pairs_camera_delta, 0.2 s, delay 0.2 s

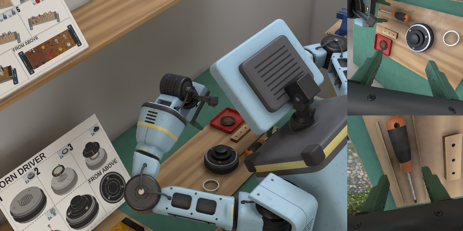R 307 51 2022, 7 79 60, -77 -34 54, 53. L 96 -1 1764, 43 37 82, -47 87 -15, 70. Base. Camera 1360, -7 -80 -60

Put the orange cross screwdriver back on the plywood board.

R: position x=+18 y=-45 z=-59 rotation rx=+0.1 ry=+0.3 rz=-0.3 grip=+17 | L: position x=+0 y=+1 z=+0 | base forward=+0 left=+0 turn_left=+0.0
